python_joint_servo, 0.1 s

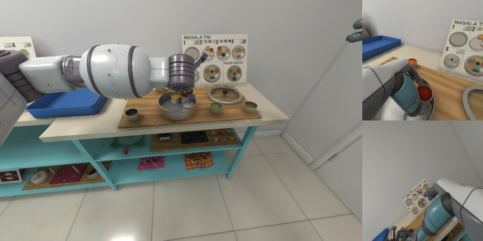R joints 67 65 9 137 -101 62 -83, 593 -227 1213, 29 90 -32, 95 -30 5, 119, tips 21 -14 152, 30 130 154, 6 130 155. L joints 129 47 -92 120 43 -94 144, 794 147 932, 49 -29 -82, -51 -86 1, 32, tips 22 -22 153, 22 -93 155, 9 -56 78. Torso joints 287. Camera 257 22 1244, 73 20 -65, 27 -96 0
right.servo_j([1.174, 1.128, 0.159, 2.392, -1.762, 1.089, -1.450])
right.gripper.move(0.119)
right.move_thumb(0.021, -0.014, 0.152)
right.move_index(0.030, 0.130, 0.154)
right.move_middle(0.006, 0.130, 0.155)
left.servo_j([2.245, 0.814, -1.606, 2.099, 0.751, -1.635, 2.516])
left.gripper.move(0.032)
left.move_thumb(0.022, -0.022, 0.153)
left.move_index(0.022, -0.093, 0.155)
left.move_middle(0.009, -0.056, 0.078)
torso.move(0.287)

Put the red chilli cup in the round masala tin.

left.servo_j([2.244, 0.810, -1.606, 2.098, 0.752, -1.643, 2.523])
left.gripper.move(0.030)
left.move_thumb(0.022, -0.023, 0.153)
left.move_index(0.022, -0.094, 0.155)
left.move_middle(0.009, -0.056, 0.079)
